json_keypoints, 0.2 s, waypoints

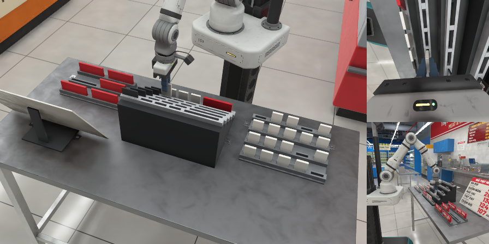R 524 70 109, 0 1 -100, 94 34 0, 7. Base. Camera 1303 768 957, -56 -44 -70, -64 77 3
{"arm": {"points": [524.2, 69.6, 229.1, 511.6, 65.8, 109.0, 537.2, 75.1, 109.1]}, "base": [0.0, 0.0, 0.000]}

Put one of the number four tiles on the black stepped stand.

{"arm": {"points": [524.1, 69.9, 227.1, 515.0, 67.3, 107.0, 534.1, 74.2, 107.1]}}
